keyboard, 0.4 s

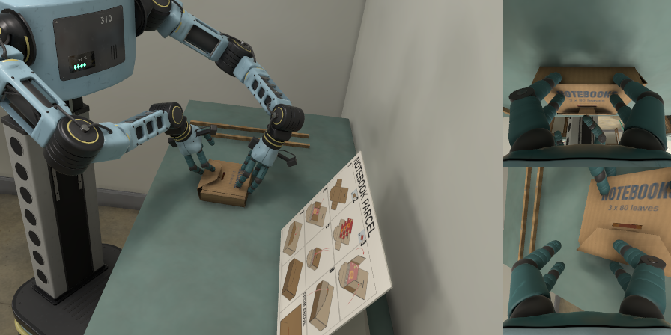R -66 729 1181, 44 78 45, 10 45 -89, 72, tips 18 -44 131, 19 44 131, -19 43 131, -19 -44 131. L 59 756 1128, -39 92 5, -14 0 -99, 71, tips 18 44 131, 19 -44 131, -19 -44 131, -19 44 131. Base. Camera 801, 5 54 84, 100 -9 0

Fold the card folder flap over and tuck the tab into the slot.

R> d3 f1 s1 l1 z3 L> x2 ring 0 -1 1
